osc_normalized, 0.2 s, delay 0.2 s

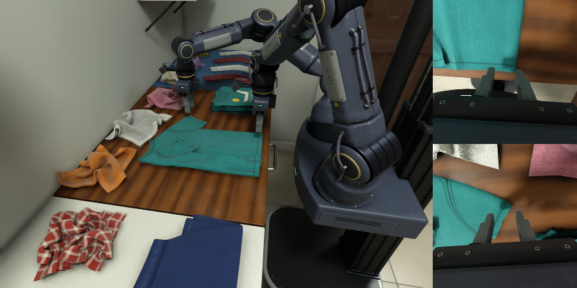R 588 -133 853, 0 0 -100, 0 -100 0, 36. L 311 -48 852, 0 0 -100, 0 -100 0, 34. Base. Camera 286 719 1349, 18 -78 -61, -98 -21 -3

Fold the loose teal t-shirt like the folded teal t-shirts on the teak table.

[0.000, 0.000, 0.000, 0.000, 0.000, 0.000, 0.34, -0.001, -0.002, -0.002, 0.000, 0.000, 0.000, 0.37, 0.000, 0.000, 0.000]
